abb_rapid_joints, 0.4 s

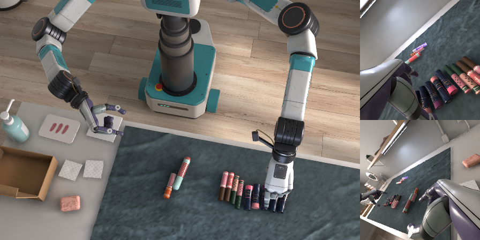R joints 56 41 -39 101 91 -47 61, 604 -33 130, -20 95 -25, 96 14 -24, 32, tips 15 12 122, 15 83 123, 6 37 87, -9 31 78, -18 32 70. L joints -52 129 39 64 116 -36 4, 706 457 80, 0 0 -100, -100 -2 0, 59, tips 15 6 122, 16 -100 120, 6 -36 87, -9 -31 78, -19 -32 71. Torso joints 229. Camera 1155 315 1326, -44 -12 -89, -21 98 -3
T_ROB_R: MoveAbsJ [55.7,40.5,-39.3,100.6,90.5,-47.0,60.7], vmax, fine, tool0;
T_ROB_R: g_MoveTo 32.4;
T_ROB_R: Set_thumb [14.6,12.2,121.8];
T_ROB_R: Set_index [15.1,82.7,123.0];
T_ROB_R: Set_middle [6.3,36.6,86.7];
T_ROB_R: Set_ring [-8.7,31.0,78.4];
T_ROB_R: Set_little [-18.0,31.9,69.9];
T_ROB_L: MoveAbsJ [-52.4,129.0,39.3,64.4,115.9,-35.5,4.4], vmax, fine, tool0;
T_ROB_L: g_MoveTo 58.8;
T_ROB_L: Set_thumb [15.0,5.6,121.9];
T_ROB_L: Set_index [15.5,-100.0,119.7];
T_ROB_L: Set_middle [6.1,-36.3,86.7];
T_ROB_L: Set_ring [-8.6,-31.2,78.2];
T_ROB_L: Set_little [-18.7,-31.9,70.6];
Set_torso [228.6];

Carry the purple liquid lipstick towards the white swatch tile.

T_ROB_R: MoveAbsJ [54.7,40.1,-38.9,100.3,91.5,-46.0,60.1], vmax, fine, tool0;
T_ROB_R: g_MoveTo 32.8;
T_ROB_R: Set_thumb [14.5,12.1,122.0];
T_ROB_R: Set_index [14.9,83.3,123.2];
T_ROB_R: Set_middle [6.0,36.0,86.8];
T_ROB_R: Set_ring [-8.8,31.0,77.7];
T_ROB_R: Set_little [-17.4,32.2,70.2];
T_ROB_L: MoveAbsJ [-54.6,129.6,40.3,62.6,116.8,-34.6,3.3], vmax, fine, tool0;
T_ROB_L: Set_thumb [15.1,5.8,121.8];
T_ROB_L: Set_index [15.6,-99.2,120.0];
T_ROB_L: Set_middle [6.1,-36.4,86.8];
T_ROB_L: Set_ring [-8.6,-31.1,78.2];
T_ROB_L: Set_little [-18.3,-32.1,71.0];
